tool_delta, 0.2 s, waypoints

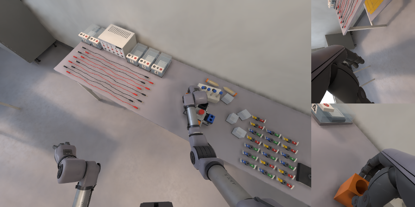R 253 825 387, 0 100 1, 15 -1 99, 37, tips 15 19 125, 23 70 126, 5 71 126, -11 40 66, -27 38 59. L -449 655 -41, -68 63 -36, 24 -27 -93, 96, tips 15 12 123, 26 -105 124, 5 -106 125, -16 -106 122, -40 -102 103. Base. Camera 917, 0 93 36, 100 0 0

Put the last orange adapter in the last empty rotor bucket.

R500500500501500499483t501517497i500495499m500495498r500500497l500500497 L500500500500501500500 B500500500
